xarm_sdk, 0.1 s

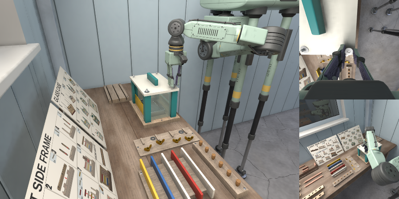R 530 146 933, 0 0 -100, -100 0 0, 21. Base. Camera 921 868 1252, -31 -84 -45, -94 35 -1
arm.set_servo_cartesian([529.5, 145.8, 933.1, -179.9, 0.1, -90.1])
arm.set_gripper_position(150)
base.move(0.0, 0.0, 0.0)

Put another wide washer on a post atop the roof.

arm.set_servo_cartesian([529.5, 145.8, 928.1, -179.9, 0.1, -90.1])
arm.set_gripper_position(2)
